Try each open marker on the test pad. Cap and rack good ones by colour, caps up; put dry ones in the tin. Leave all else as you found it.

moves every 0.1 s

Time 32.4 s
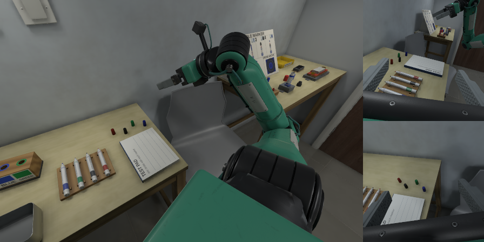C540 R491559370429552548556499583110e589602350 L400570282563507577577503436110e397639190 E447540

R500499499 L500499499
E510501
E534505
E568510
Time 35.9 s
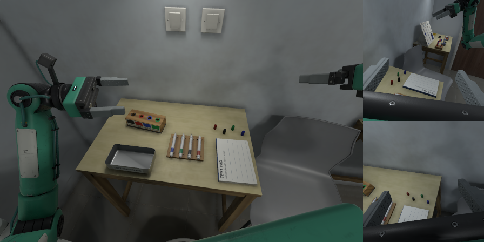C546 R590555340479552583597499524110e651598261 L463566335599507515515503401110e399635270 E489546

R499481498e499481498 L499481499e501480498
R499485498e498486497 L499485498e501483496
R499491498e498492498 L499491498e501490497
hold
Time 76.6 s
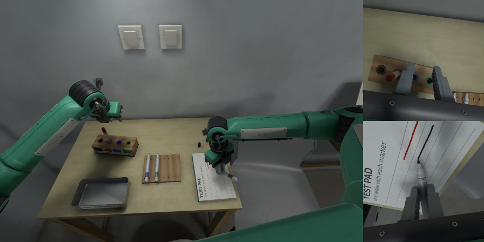C546 R542657324518596477581500559013e620582320 L430624368501590543600500497030e373607277 E489546

R501503491
R501499491
R501492491
R498487497501499502500
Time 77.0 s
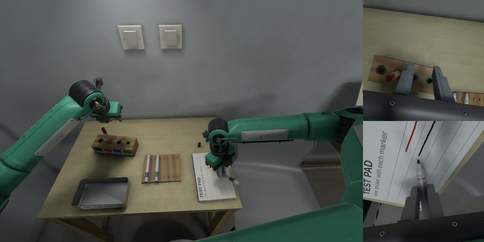C546 R542656321518595475581500559013e620582319 L430624368501590543600500497030e373607277 E489546

R494485506506498505500
R491487512509497507500 L500499499
R488488516512495509500
R490490513510496508500
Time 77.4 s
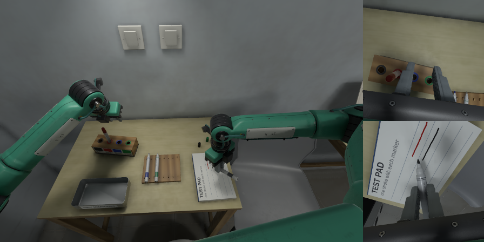C546 R539651325511598485578501562013e623580318 L430624368501590543600500497030e373607277 E489546

R494494506
hold
hold
hold
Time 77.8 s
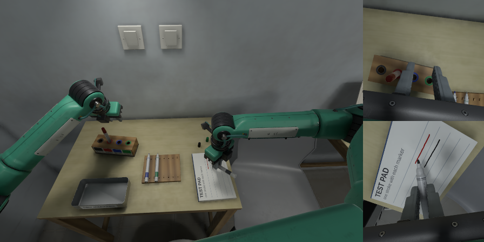C546 R537649327506599492577500564013e623579318 L430624368501590543600500497030e373607277 E489546

R498495497503495505500 L521505497500504500500
R495490496506490510500 L543511495499508500500
R494487495507489513500 L554513494499510500500e527513516
R494486495506489513500 L551512494499510500500e528512515
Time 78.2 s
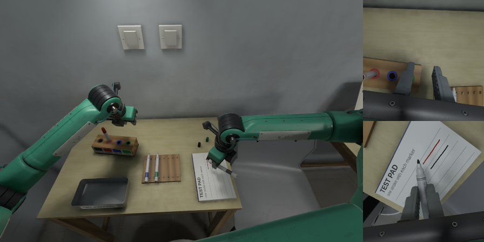C546 R535645326492600500567505574013e628578314 L447628366506591541599500486030e380610282 E489546

R493486494506489513500 L551513494499510500500
R493487494506489512500 L550513494499510500500
R493487494506489512500 L550513494499510500500
R493486495506489513500 L550513494499510500500
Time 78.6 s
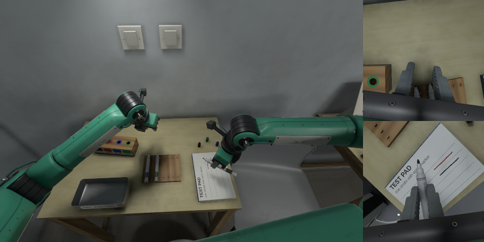C546 R532640324474596506552509585013e635576307 L469635364511592538596500471030e392614288 E489546

R493486494506489513500 L551513494499510500500
R493486493506489513500 L551513493499510500500
R493485494506489512500 L550513493500510500500
R492485494506489512500 L550513494500510500500
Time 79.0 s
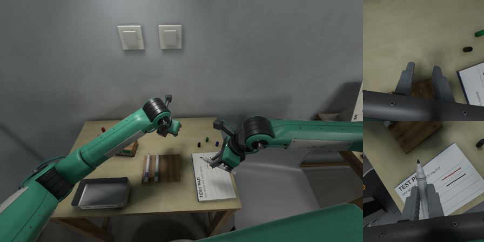C546 R529634322456589508536509593013e642573299 L491641362516592535591501457030e405616294 E489546

R492486493506490512500 L549513494499509500500
R493486493506489513500 L551513494499510500500e539504509
R493485493506489513500 L550512494499510500500e539504507
R493484492506489513500 L547512493499509500500
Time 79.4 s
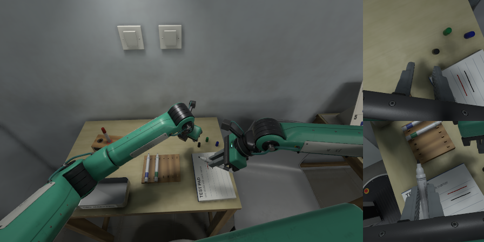C546 R526628319439579508519505598013e647571291 L513647360520593530583500445030e421617297 E489546

R493485492506489513500 L529507495500505500500
R494486493506490512500
R495491495504493507500
L498498500500500499500
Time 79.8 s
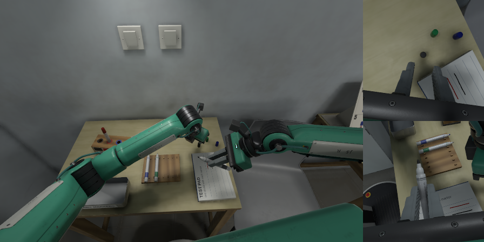C546 R524624317428569504506500600013e650569286 L518648359521593530582500443030e427617299 E489546

hold
L500499499
hold
hold
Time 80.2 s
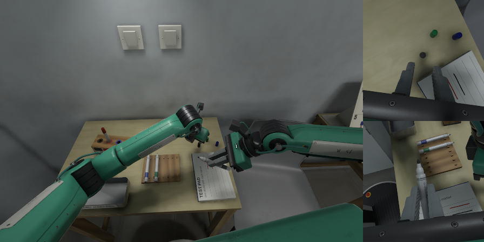C546 R524624317428569504506500600013e649569286 L518648359521593530582500442030e427617298 E489546

R498499498 L498499499
L498499498
hold
R499499499 L499499499
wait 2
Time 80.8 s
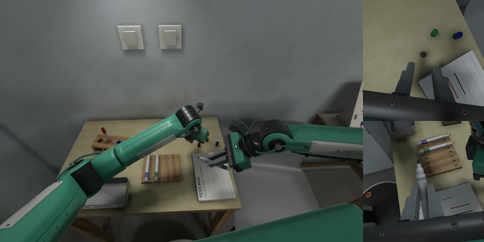C546 R524624317428569504506500600013e649569286 L518648359521593530582500442030e426617298 E489546

L504519506
L508536512500501500500
L507534510
L505520506
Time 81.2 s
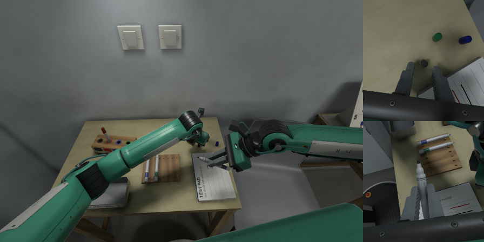C546 R524624317428569504506500600013e649569286 L520658363521593529581500442030e430619297 E489546

L503514504
L502512503
L501507501
L500502500
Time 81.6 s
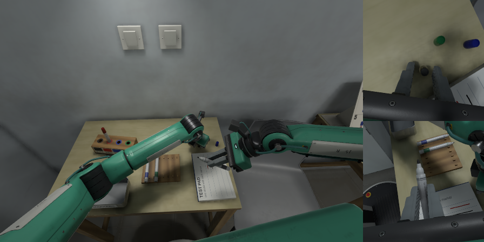C546 R524624317428569504506500600013e649570286 L521664365521593529581500442030e432620297 E489546

hold
L500499499500500500470
hold
hold
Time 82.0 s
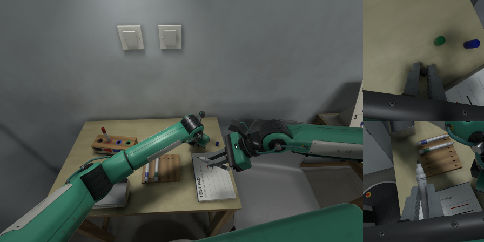C546 R524624317428569504506500600013e649569286 L521665365521593529581500442013e432620297 E489546

hold
L499496498
L497480497500500498500
L493464495500500496500
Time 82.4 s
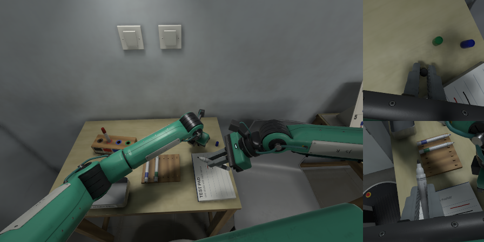C546 R524624317428569504506500600013e649570286 L521659364523593529581499442012e431619297 E489546

L486462488500500491500
L479469482499500486500e465512485
L475475479498500483500
L475476479499500482500
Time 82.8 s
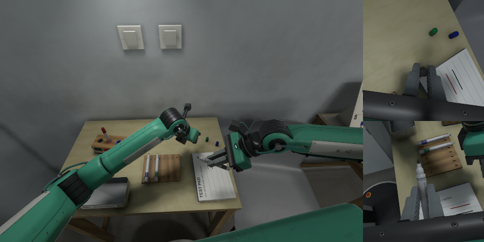C546 R524624317428569504506500600013e650570286 L512646357541587528579481442012e417623292 E489546

L476475478499500482500
L479475476498500482500
L482474475498500482500
L484474473499500482500
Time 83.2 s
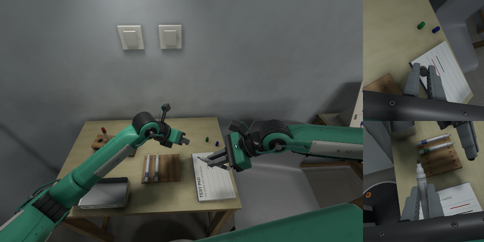C546 R524624317428569504506500600013e650569286 L504636347562573527572460443012e402629280 E489546

L486474471499500482500
L489474469499500482500
L493474468499500482500
L496474467499501482500
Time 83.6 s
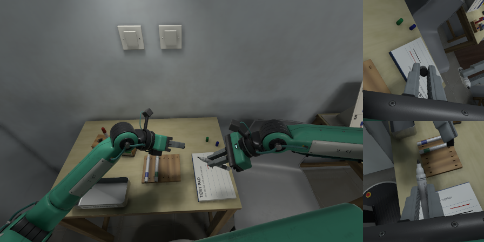C546 R524624317428569504506500600013e650569286 L500626336577558527561444444012e394634267 E489546

L497473466499501482500
L498473465498500482500
L498473464498500481500
L498475467499500483500
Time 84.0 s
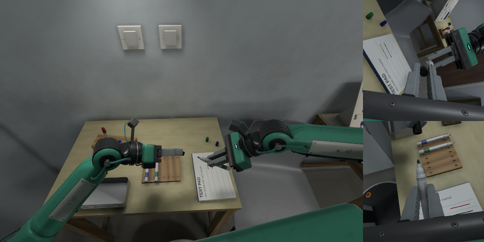C546 R524624317428569504506500600013e650569286 L499613320591533525541427445012e390640252 E489546

L498484479500500489500
L499494492
hold
hold
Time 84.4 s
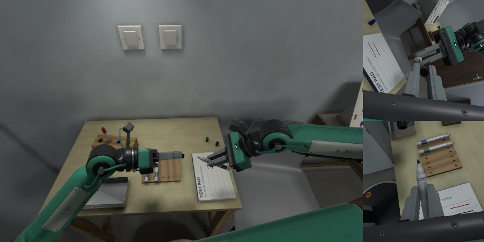C546 R524624317428569504506500600013e650569286 L499611316593527525536425445012e389641246 E489546

hold
hold
L510504502500500502500
L521508506500500503500
L524510507501500503500
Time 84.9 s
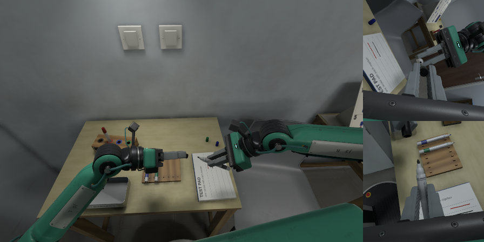C546 R524624317428569504506500600013e650570287 L504613318592529525538425445012e393643249 E489546

L521509504501499503500
L515507501
L512506499
L510506499
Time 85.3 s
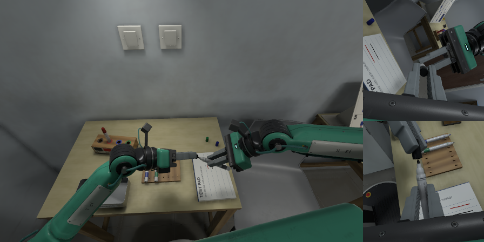C546 R524624317428569504506500600013e650570286 L511616319591531526540427445012e399645252 E489546

L510506498
L510505498
L508505498
L507504499
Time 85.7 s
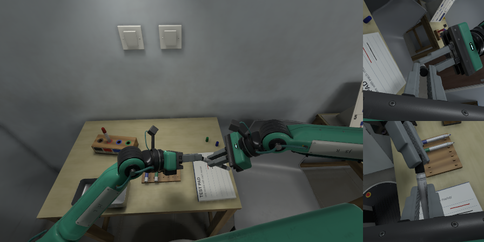C546 R524624317428569504506500600013e650569286 L516619319591531526540427445012e403646252 E489546

L508504498
L510505498
L511506498
hold
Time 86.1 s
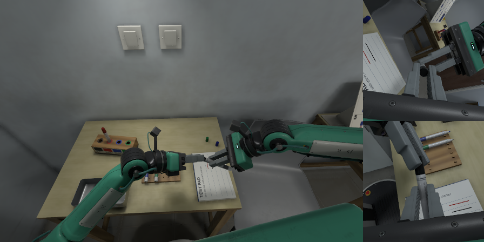C546 R525625317429571504506500600013e650569286 L518620319591530527540427445012e404647251 E489546

L508505498
hold
hold
L505503498
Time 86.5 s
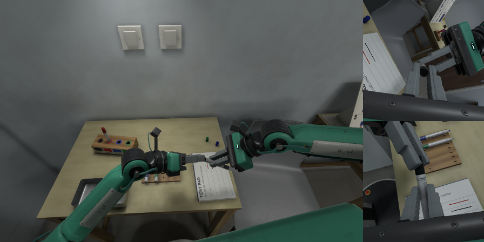C546 R526625317430571504506500600013e650569285 L518620319592530527540427445012e404647251 E489546

L502501498
L500500498
L498499499
L497498499
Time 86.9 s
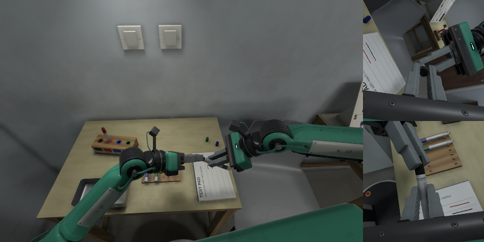C546 R524624317429570504506500600013e650569286 L516619319592531526540427445012e403647251 E489546

L496497499
L496498499
hold
L498499499
hold
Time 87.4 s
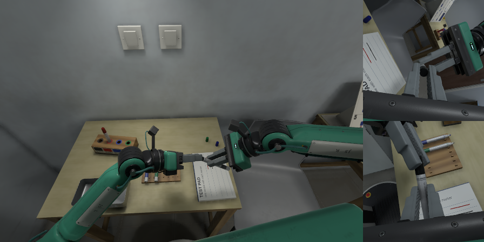C546 R524624317428569504506500600013e649570287 L516619319592531526540427445012e403646252 E489546

R500499499500500500520
hold
hold
hold
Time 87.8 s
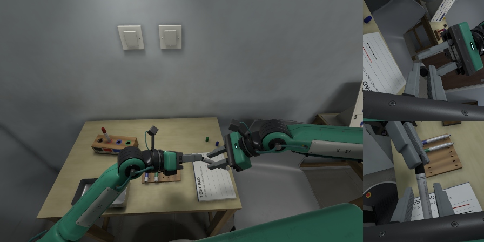C546 R524624317428569504506500600033e650570286 L515619319591531526540427445012e402646252 E489546

R501497499500501500500
R508489499500503499500
R512483500499505499500 L496498500
R500491503498510498500 L478494504499498504500
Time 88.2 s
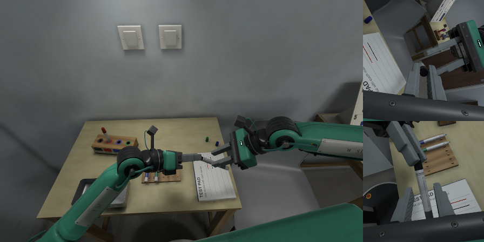C546 R527620318429570507510501599033e652567283 L515619319591531526540427445012e402646252 E489546

R484504505496515496500e487508525 L459491509498496508500
R474511507496518495500e477515539 L448493514497494512500
R472512508496519496500 L446496517497493513500
R473512507496519496500 L446496517497493514500
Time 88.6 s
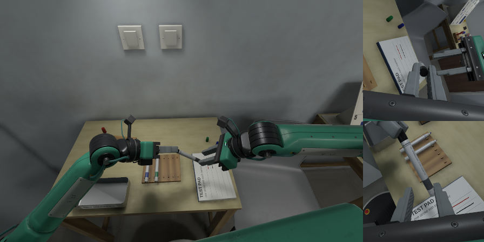C546 R517624321437575521538506593033e644573296 L492616326582548533558433453012e389638254 E489546

R474511507496519496500 L447496515497493515500
R474511506496519496500 L446496516497493515500
R473511506496519496500 L446496517497492515500
R474512506496519496500 L446496516496492515500
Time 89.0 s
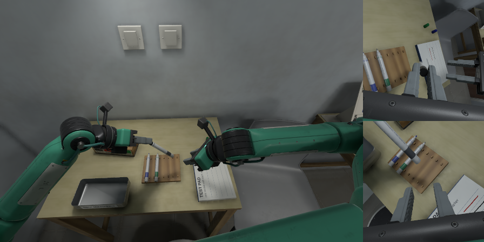C546 R507629324448580530559508580033e628585312 L472615332567564538574445462012e376627257 E488546

R475512507496519496500e452523531 L446496516496492514500
R475512506496519496500e450521528 L446496516497493514500
R475511506497519495500e449520525 L446496515497493515500
R475512505496519495500e449519521 L445495516497492515500
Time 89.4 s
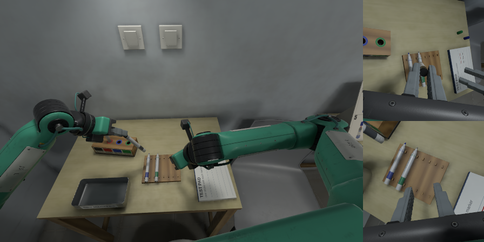C546 R495635328465585539582508557033e607595324 L446613340545580540589462475012e366615258 E489546

R476512505496518496500 L446495516497492515500
R476511505496518496500 L446495515497493515500
R476511505496519496500 L446494515497492515500
R476512504496519495500 L448495516497492514500
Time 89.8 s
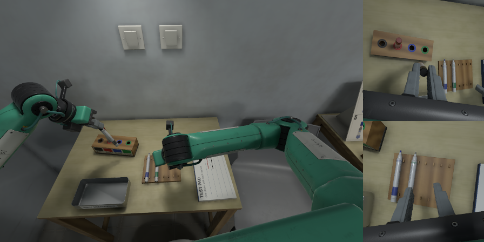C546 R485641330482589541595505532033e586602329 L422611347522589540598482487012e360605259 E489546

R476512504496518495500e453511505 L452497519497493513500
R476511505496518496500e456499508 L460501527497494512500
R478510505497517497500e459487511 L468507534498494512500
R487506502498511498500e475489508 L482516527499496508500
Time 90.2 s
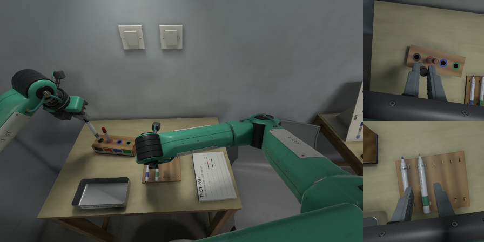C546 R475645333497592539600500507033e568602332 L406613359503593537600498496012e360599264 E488546

R496501500 L494521515500498504500
L500514505500499502500
hold
hold
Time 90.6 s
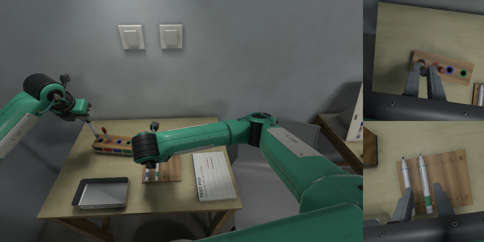C546 R475645333498592538600500505033e565601333 L404618362500593537600501498012e361600266 E489546

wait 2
L502499499
R502499500 L503499499
R503499500 L504499500
hold
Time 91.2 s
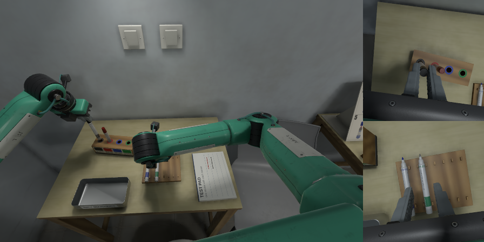C546 R475645333498592538600500505033e566601333 L405618362501593537600500498012e361600266 E489546

hold
R501499500
hold
hold
L501501499
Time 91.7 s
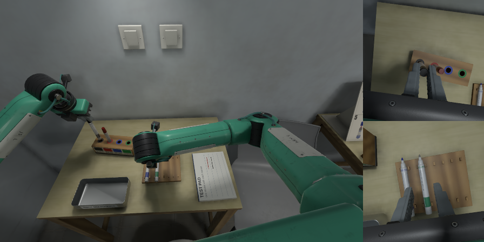C546 R475645333498592538600500505033e566601333 L405618362501593537600500498012e361600266 E489546

L500503499
L500504500
L500505500
L501505499
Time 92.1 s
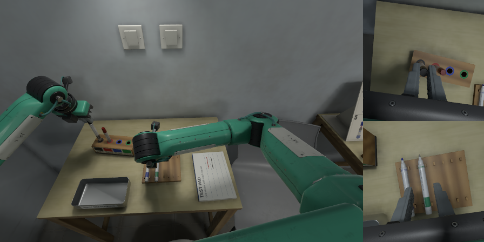C546 R475645333498592538600500505033e566601333 L405621362501593537600500498012e361601266 E489546

L501505499
L501505499
L501505499
hold
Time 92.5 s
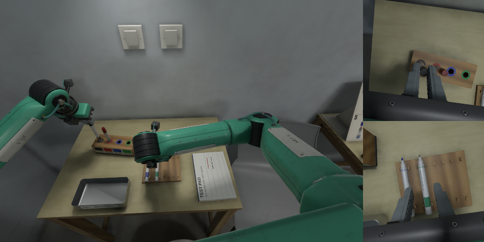C546 R475645333498592538600500505033e566601333 L405623362501593537600500498012e361602265 E489546

hold
hold
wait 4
L501508499
L501518499
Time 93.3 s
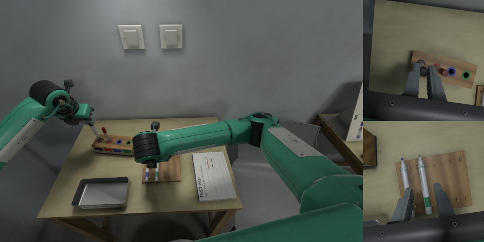C546 R475645333498592538600500505033e566601333 L405623362501593537600500498012e361603264 E489546

L501523499
L501521499500500500515
L500513500
hold
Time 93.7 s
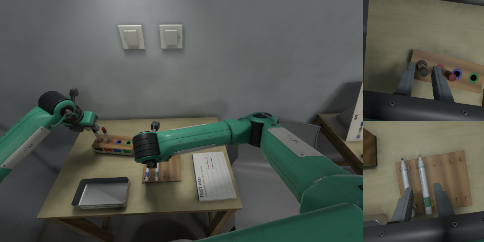C546 R475645333498592538600500505033e566601333 L404633362501593537600500498027e362606262 E489546

hold
L502496499
L502482499
L504467501501499500500
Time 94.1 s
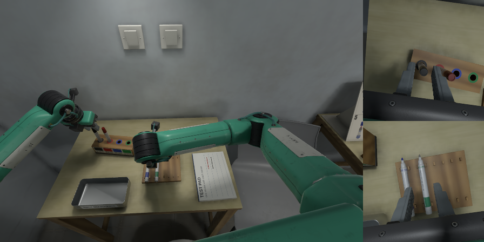C546 R475645333498592538600500505033e566601333 L405631362501593537600500498027e362605263 E489546

L512468507503497500500
L522478514504495500503
L526494517504494500500
L525504515504494500500
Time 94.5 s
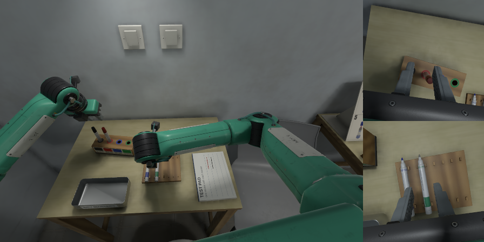C546 R475645333498592538600500505033e566601333 L412622368498591541600500504030e366603271 E489546

L515505509
hold
hold
L501499498
